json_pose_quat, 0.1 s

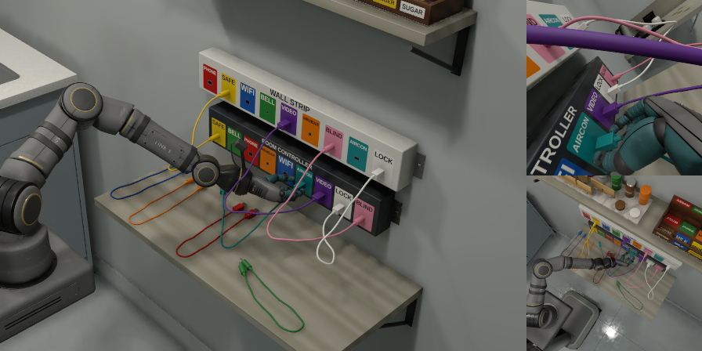R 647 -235 142, 97 -12 -20, -17 -96 -24, 16, tips 13 19 104, 12 60 105, 5 36 63. Base. Camera -462 -1205 1139, 60 58 -55, 71 -70 3
{"arm": {"position": [0.647, -0.235, 0.142], "rotation": [0.038, -0.761, 0.143, -0.632], "gripper": 0.016, "thumb": [0.013, 0.019, 0.104], "index": [0.012, 0.060, 0.105], "middle": [0.005, 0.036, 0.063]}, "base": [0.000, 0.000, 0.000]}

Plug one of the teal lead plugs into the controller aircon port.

{"arm": {"position": [0.629, -0.214, 0.155], "rotation": [0.035, -0.773, 0.115, -0.623], "index": [0.012, 0.059, 0.105], "middle": [0.005, 0.037, 0.066]}}
